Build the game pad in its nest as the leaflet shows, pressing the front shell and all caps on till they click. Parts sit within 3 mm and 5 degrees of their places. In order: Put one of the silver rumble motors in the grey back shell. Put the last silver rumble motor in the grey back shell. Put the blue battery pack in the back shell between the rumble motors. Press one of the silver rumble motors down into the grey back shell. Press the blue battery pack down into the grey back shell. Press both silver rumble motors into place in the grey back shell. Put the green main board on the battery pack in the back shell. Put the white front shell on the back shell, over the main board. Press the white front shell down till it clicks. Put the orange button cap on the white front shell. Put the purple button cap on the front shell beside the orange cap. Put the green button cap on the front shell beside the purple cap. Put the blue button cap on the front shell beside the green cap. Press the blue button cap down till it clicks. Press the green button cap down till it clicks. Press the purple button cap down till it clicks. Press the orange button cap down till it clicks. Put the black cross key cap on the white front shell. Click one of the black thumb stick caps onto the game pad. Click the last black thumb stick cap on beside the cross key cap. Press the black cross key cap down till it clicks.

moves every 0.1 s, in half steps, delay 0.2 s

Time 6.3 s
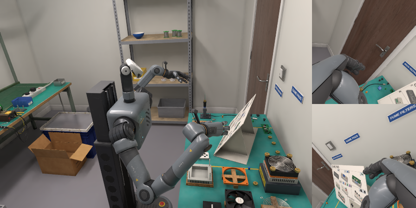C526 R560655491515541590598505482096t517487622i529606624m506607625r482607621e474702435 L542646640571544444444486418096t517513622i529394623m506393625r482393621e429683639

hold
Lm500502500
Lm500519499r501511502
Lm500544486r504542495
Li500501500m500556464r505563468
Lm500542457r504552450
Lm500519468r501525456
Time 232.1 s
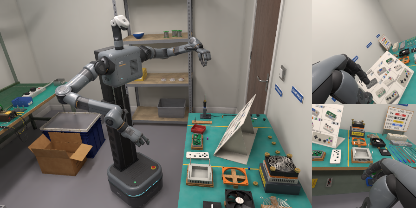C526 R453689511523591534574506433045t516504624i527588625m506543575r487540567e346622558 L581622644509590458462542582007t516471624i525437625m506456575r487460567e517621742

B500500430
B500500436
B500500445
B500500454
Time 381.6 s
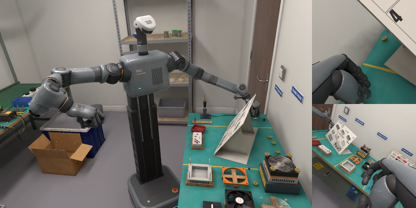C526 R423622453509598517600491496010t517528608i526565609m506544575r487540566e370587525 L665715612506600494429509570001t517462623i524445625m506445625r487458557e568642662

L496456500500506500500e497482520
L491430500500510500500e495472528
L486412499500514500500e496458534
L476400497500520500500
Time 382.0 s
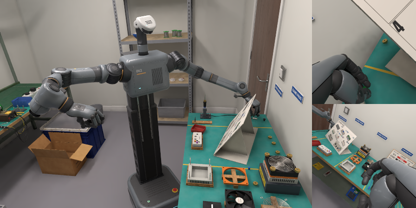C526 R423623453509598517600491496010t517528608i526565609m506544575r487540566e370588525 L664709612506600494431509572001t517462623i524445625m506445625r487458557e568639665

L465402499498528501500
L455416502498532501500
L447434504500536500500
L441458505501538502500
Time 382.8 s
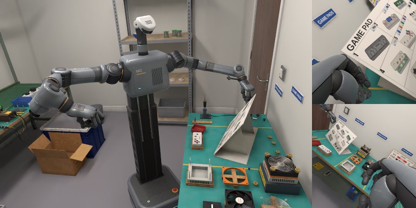C526 R423622453509598517600491496010t517528608i526565609m506544575r487540566e370588525 L643681612503600492472509595001t517462623i524445625m506445625r487458557e560627678

L431516486501538502500e481512506
L427518476500536500500
L425520468498536501500
L422520458499538503500
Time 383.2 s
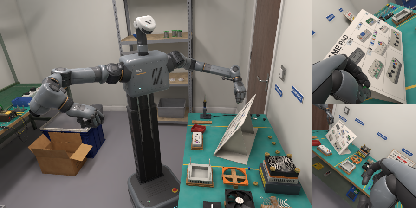C526 R423622453509598517600491496010t517528608i526565609m506544575r487540566e370588525 L630683611501600492496508600001t517462623i524445625m506445625r487458557e555629679

L422520449501538502500
L422522440500538500500
L420522434500536500500
L419522428498534501500e515516482
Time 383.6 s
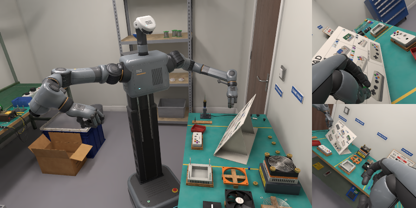C526 R422622453509598517600491496010t517528608i526565609m506544575r487540566e370588525 L613688601498600492523508597001t517462623i524445625m506445625r487458557e555630679

L422522424498534501500e521520477
L424522423500532500500e529520470
L426522424500530500500
L424522423498530501500
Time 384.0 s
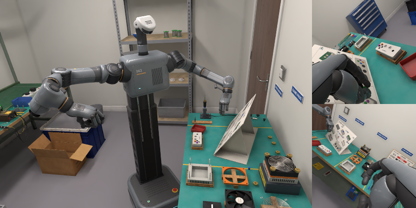C526 R422622453509598517600491496010t517528608i526565609m506544575r487540566e370588525 L596693586496600492547508588001t517462623i524445625m506445625r487458557e560634674

L424524423498530501500
L423524426498528501500
L421524427500528500500
L419526428500526500500e528540439
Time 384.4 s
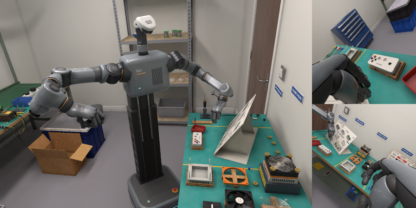C526 R422622453509598517600491496010t517528608i526565609m506544575r487540566e370587525 L580698570495600493565508575001t517462623i524445625m506445625r487458557e568639665

L421526432498524501500
L426524440498520501500
L437522452498516501500
L452518467498512501500
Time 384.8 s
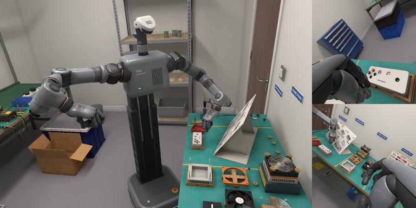C526 R423622453509598517600491496010t517528608i526565609m506544575r487540566e370588525 L563704555494600495578508562001t517462623i524445625m506445625r487458557e573647652

L469512481
L484506491501502502500
hold
hold
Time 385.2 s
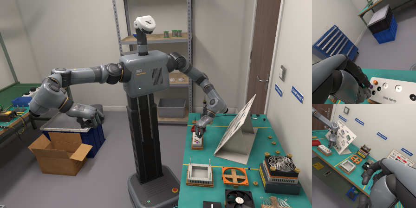C526 R422622453509598517600491496010t517528608i526565609m506544575r487540566e370588525 L553708549493600495582509556001t517462623i524445625m506445625r487458557e573650646

hold
hold
L501512502
L504524503
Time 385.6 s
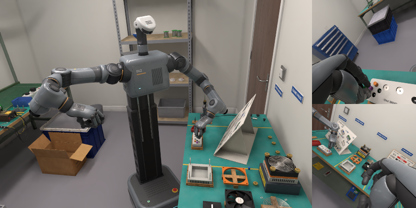C526 R423622453509598517600491496010t517528608i526565609m506544575r487540566e370588525 L553708548492600495583509556001t517462623i524445625m506445625r487458557e573650646

L504526503
L503522501
L500512500
hold
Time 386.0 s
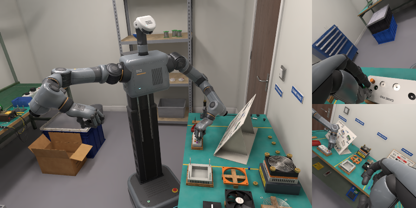C526 R423622453509598517600491496010t517528608i526565609m506544575r487540566e370588525 L554713549492600495583509556001t517462623i524445625m506445625r487458557e572652646

hold
L500504500
L500508500
L500510500
L500508500
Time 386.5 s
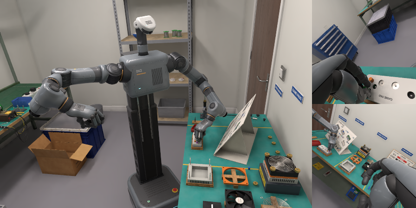C526 R422622453509598517600491496010t517528608i526565609m506544575r487540566e370588525 L554714549492600495582509556001t517462623i524445625m506445625r487458557e572652645

hold
hold
L500500500
L500496500
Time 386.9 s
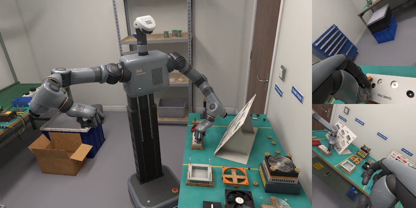C526 R422622453509598517600491496010t517528608i526565609m506544575r487540566e370588525 L554715549492600495583509556000t517462623i524445625m506445625r487458557e572652645

L497496499
L496498497
L496502497
L500506500t501491497m500506497r500499499
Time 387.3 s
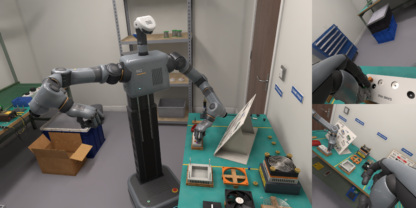C526 R423622453509598517600491496010t517528608i526565609m506544575r487540566e370588525 L553714548492600495583509556001t517462623i524445625m506445625r487458557e572652645

L500506500
hold
hold
L500502500
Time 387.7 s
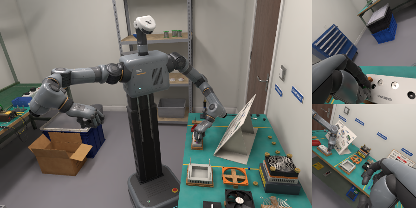C526 R422622453509598517600491496010t517528608i526565609m506544575r487540566e370588525 L553715548493600495583509556000t517463623i524446625m506446624r486457556e572653645

L500504500
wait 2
Lt500496499i500503499m500503499
L500502500t501500500i500501500m500501500
Lt500501500i500499500m500499500
Lt500502500i500498500m500498500
Lt500503500i500498500m500498500
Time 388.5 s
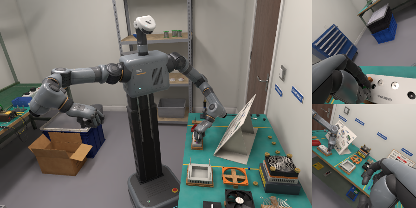C526 R422622453509598517600491496010t517528608i526565609m506544575r487540566e370588525 L553715548493600495583509556002t517463623i524444625m506445625r486457556e572653645

L500500500t500504500i500497500m500497500
L500488500t500505500i500496499m500496499
L500474500t500505500
L501462502t500501500i500496500r500501502
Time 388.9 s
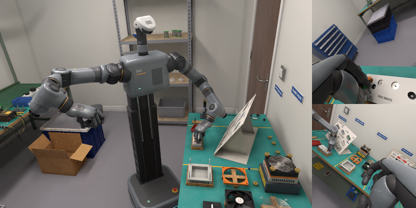C526 R423622453509598517600491496010t517528608i526565609m506544575r487540566e370588525 L553714548493600495583509556009t517467623i524442625m506441625r486457556e572652645

L501458502r500502506e504490507
L501462502i500499501m500499501r500503506
L500472500r500502506
L500486500r500501505
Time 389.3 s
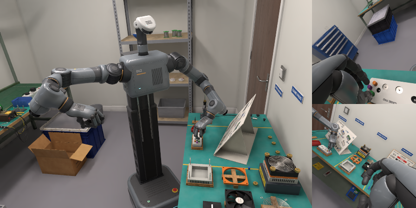C526 R422622453509598517600491496010t517528608i526565609m506544575r487540566e370588525 L553707548493600495582509556013t517468623i525438625m506439624r487459560e573650646

hold
hold
hold
Rt500500501i500501502m500500501
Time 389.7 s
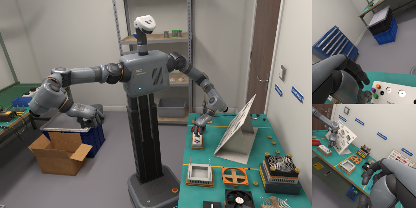C526 R423622453509598517600491496010t517528608i526565609m506544575r487540566e370588525 L553704548492600495583509556013t517468623i525438625m506438625r487460566e574649646

Rt499493508i501509510m500501512 Lr500500501
Rt499479515i502525516m500513533
Rt500468514i503533512m500544546
Rt501468506i503529503m500558536
Rt501479500i501515499m500545517
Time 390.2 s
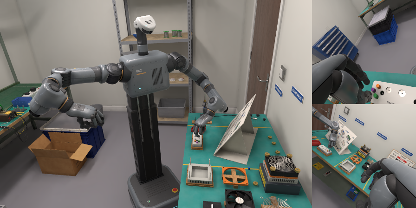C526 R422622453509598517600491496062t516503624i528595626m506568617r487540566e370588525 L553704548492600495583509556013t517468623i525438625m506438625r487460567e574650646

Rt500489498i501508498m500526502
Rm500511499
hold
hold
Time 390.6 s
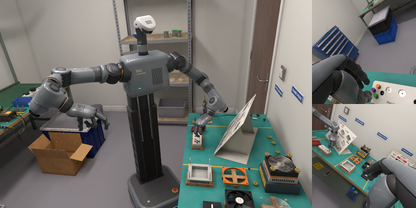C526 R422622453509598517600491496096t517488622i529606623m506605625r487540566e370588525 L553704548492600495583509556013t517468623i525438625m506438625r487460567e574650646

hold
R500518491498500501500t500512502i499490501m500494500 L515488498498494501500
R495536478496500500500t500517502i498485501m500488500 L534474495496488502500
R475552468496498500500t500516501i499485501m500488500 L549458494496482505500t500500501
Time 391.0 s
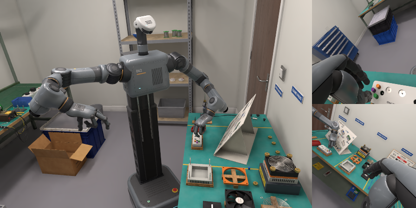C526 R422625452509598516600491496093t517493623i528600624m506604624r487540566e370588524 L555702548492600494581510558013t517468623i525438625m506438625r487460567e574649647

R453558464494498501500t500511500i499488500m500488500 L559444490494476506500
R432556467493500499500t500511500i499487500m500488500 L563432490489472506500
R416548471493500499500t500514500i499488500m500488500 L564424492486470503500
R418542476496498500500t500514500i499488500m500488500 L563418495488468502500e492488527
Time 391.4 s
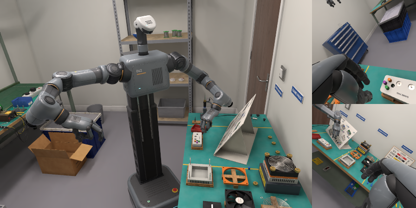C526 R413635445509599512600491497063t517508624i527585625m506590624r487540566e372593521 L566692546490599488571516569013t517468624i525438625m506438625r487460567e574646651

R434536479496498500500t500511500i499488500m500488500 L561418494488468502500
R460532481t500509500i499488500m500488500 L560418492489468504500
R482526485496500502500t500508500i500495500m500488500 L561418491489468506500
R497514490t500503500i500496500m500495500 L561418491492470507500
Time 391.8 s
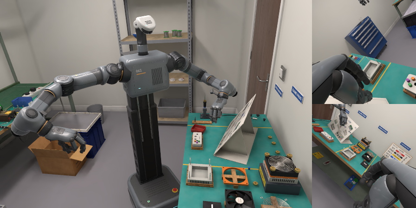C526 R399643441510599509600490498034t517522624i526570625m506575624r487540566e374598518 L579674544492597477552524582013t517468624i525438625m506438625r487460567e573643655

Rt500503500m500495500 L560418492493472508500
R500498500t500502499i500497499m500499499 L560414492495472512500
Rt500501500i500499500m500498500 L557414491496472514500
Rt500502499i500499500m500499500 L556416490495472512500e523480487
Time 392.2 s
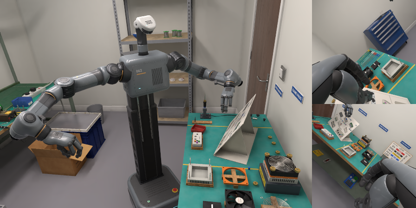C526 R398645439509599508600491499023t517527624i525566625m506568624r487540566e375599517 L592656542491595470531531590013t517468624i525438625m506438625r487460567e577639656

Rt500506499i500498500m500498500r500500497 L559416490494472510500e523478487
R500500500t499500500i500501500m500499500r500500501 L560418492493472508500e521476488
Rt500498500i500501500r500500501 L560420492493470508500e520474491
L553428493492474507500
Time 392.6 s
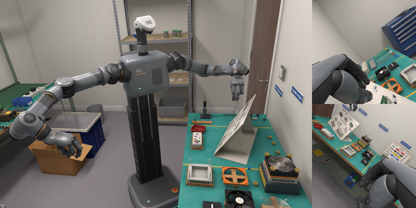C526 R398645439509599508600491498019t517530623i525565624m506566624r487540566e375599517 L606635539490593463507537592013t517468624i525438625m506438625r487460567e582634653

L545440494492478502500
L531458494496484500500
L520472496496488500500
L511486499
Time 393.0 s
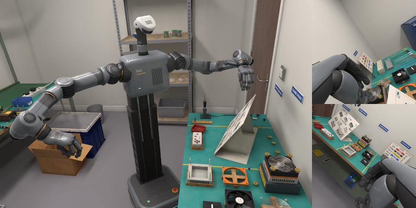C526 R398645439509599508600491498022t517527623i525566625m506566624r487540567e375599517 L614624538494591459493541591013t517468624i525438625m506438625r487460567e585629651

hold
hold
hold
B500500502
B500500509
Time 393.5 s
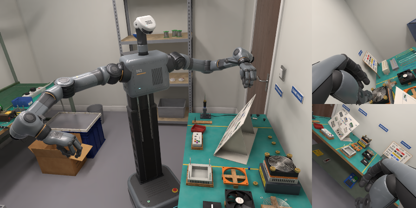C526 R398645439509599508600491498022t517527623i525566625m506566624r487540567e375599517 L615622538495590457491542590013t517468624i525438625m506438625r487460567e585628651

B500500519
B500500530
R504498500 L502500504 B500500539
B500500547
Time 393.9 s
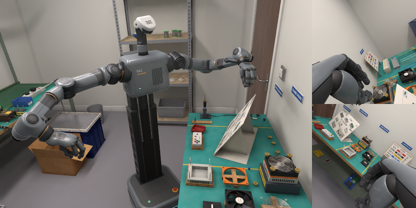C526 R406646436509599508600491503022t517527623i525566625m506566624r487540567e379599513 L618622544497590457487542590013t517468624i525438625m506438625r487460567e583628657

R504500500 L502500504 B500500554
B500500561
R501500502500498500500 L501500502500498500500 B500500567
B500500573
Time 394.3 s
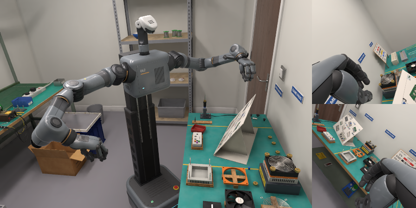C526 R434646428507599510598491518022t517527623i525566625m506566624r487540567e395599500 L627622569503590457473542586013t517468624i525438625m506438625r487460567e574628674

B500500578
R503500501 B500500581
L499500503 B500500583
B500500584
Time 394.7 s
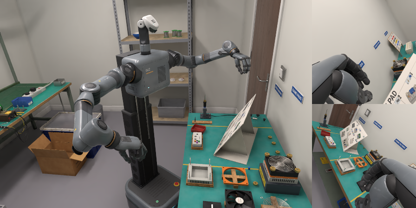C526 R476646426505599511591491541022t517527623i525566625m506566624r487540567e422599487 L632622605513590459454542578013t517468624i525438625m506438625r487460567e557628696

B500500583
B500500581
B500500579
L500500500 B500500576
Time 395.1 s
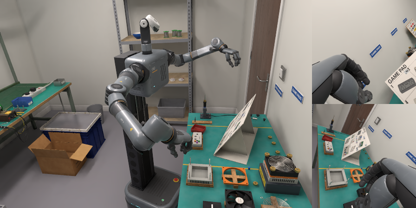C526 R521646433502599512578491562022t517527623i525566625m506566624r487540567e453599479 L628622645523590463436542564013t517468624i525438625m506438625r487460567e533628715

B500500571
B500500564
R497498499 B500500557
L499498498 B500500549
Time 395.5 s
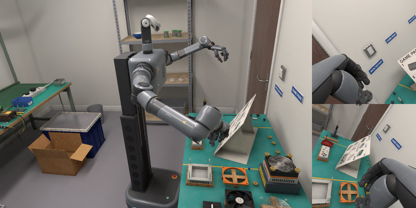C526 R561645450499599512562491578022t517527623i525566625m506566624r487540567e482599479 L615622682531590470423542547013t517468624i525438625m506438625r487460567e509628727

R498500496 B500500541
L501500497 B500500532
R499500498 L501500497 B500500523
R497500499 L501500497 B500500514
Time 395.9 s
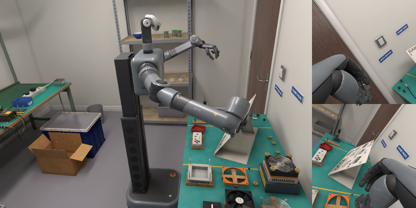C526 R578645462497599512552491585022t517527623i525566625m506566624r487540567e499599481 L606622698534590473418542538013t517468624i525438625m506438625r487460567e494628731

R496500497500502500500 L500498496500502500500
hold
hold
L500500500
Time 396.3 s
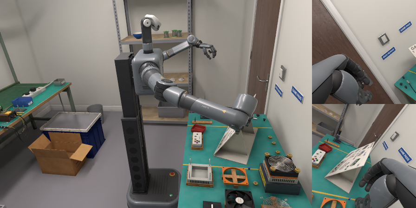C526 R580645463497599512552491585022t517527623i525566625m506566624r487540567e501599482 L605622700534590474418542538013t517468624i525438625m506438625r487460567e492628731

R500500500
hold
hold
hold
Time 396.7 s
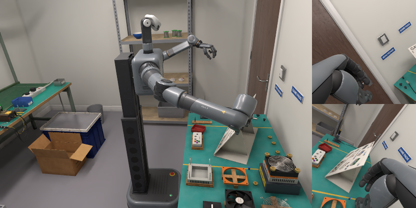C526 R580645463497599512552491585022t517527623i525566625m506566624r487540567e501599482 L605622700534590474418542538013t517468624i525438625m506438625r487460567e492628731

R500502500
R500508500e500508500 L500508500e500508500
R500520500e500520500 L500522500e500522500
R500532500e500534500 L500534500e500534500
R500542500e500542500 L500544500e500542500
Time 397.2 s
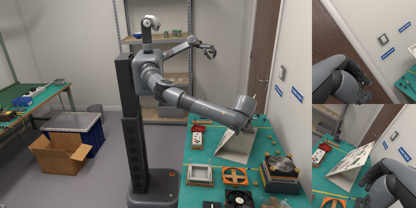C526 R580648463497599512552491585022t517527623i525566625m506566624r487540567e501601482 L605625700534590474418542538013t517468624i525438625m506438625r487460567e492630731

R500554500e500548500 L500552500e497548499
R500556500e500548500 L500554500e497550499
R500550500e500548500 L500550500e499548498
R500540500e500542500 L500542500e500542500
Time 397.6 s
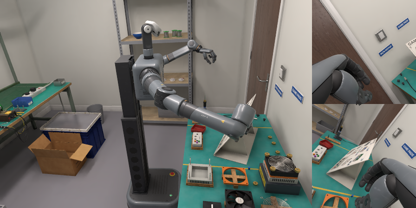C526 R580659463497599512552491585022t517527623i525566625m506566624r487540567e501611482 L605635700534590474418542538013t517468624i525438625m506438625r487460567e491640731

R498540501e500542500 L500540500e500540500
R500536500e500540500 L500538500e500540500
R500538500e500538500 L500538500e500540500
R500540500e500538500 L500538500e500540500
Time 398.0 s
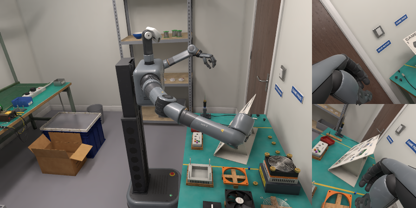C526 R580668463497599512552491585022t517527623i525566625m506566624r487540567e501620482 L605645700534590474418542538013t517468624i525438625m506438625r487460567e491649731

R500540500e500540500 L500540500e500540500
R500540500e500540500 L498540501e500540500
R500538500e500540500 L498540501e500540500
R500538500e500540500 L500540500e500540500
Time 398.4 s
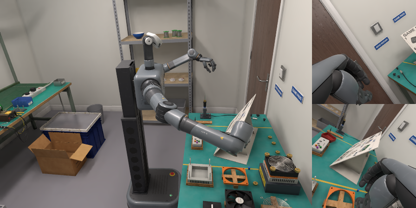C526 R580677463497599512552491585022t517527623i525566625m506566624r487540567e501628482 L605654700534590474418542538013t517468624i525438625m506438625r487460567e491658731

R500538500e500540500 L500538500e500538500
R500532500e500536500 L500532500e501534502
R500520500e500528500 L500520500e504528503
Re500514500
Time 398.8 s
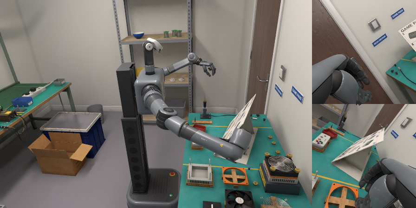C526 R580685463497599512552491585022t517527623i525566625m506566624r487540567e501637482 L605662700534590474418542538013t517468624i525438625m506438625r487460567e491666731

R498500501
hold
hold
hold
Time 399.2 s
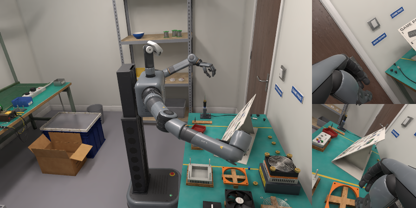C526 R580685463497599512552491585022t517527623i525566625m506566624r487540567e501638482 L605662700534590474418542538013t517468624i525438625m506438625r487460567e492668731

R516512512499500498500
R532524526
R551534543498498496500
R564540554497498495500
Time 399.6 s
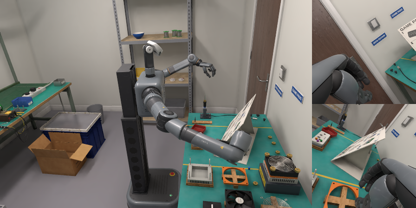C526 R585688466498599511552491585022t517527623i525566625m506566624r487540567e502640482 L605662700534590474418542538013t517468624i525438625m506438625r487460567e492668731

R573544562496498493500
R575546561496498493500
R568548556496498493500
R557546546497498495500
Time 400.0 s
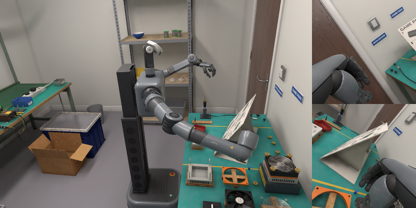C526 R598696478502600509550491586022t517527623i525566625m506566624r487540567e511645485 L605662700534590474418542538013t517468624i525438625m506438625r487460567e492668731

R540538531
R524528519
R509514509499500498500
R502504504
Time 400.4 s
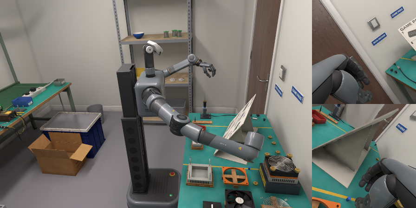C526 R608705485504600508549491587022t517527623i525566625m506566624r487540567e518650489 L605662700534590474418542538013t517468624i525438625m506438625r487460567e492668731

hold
hold
R501520502500498500500
R502540504500496500500
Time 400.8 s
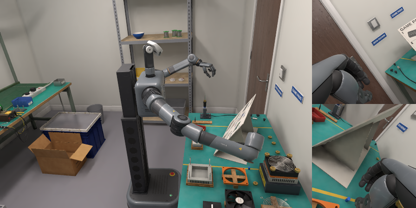C526 R608705485504600508549491587022t517527623i525566625m506566624r487540567e518650489 L605662700534590474418542538013t517468624i525438625m506438625r487460567e492668731

R503554505500494500500
R503554505500494500500
R502546504500494500500
R501534502
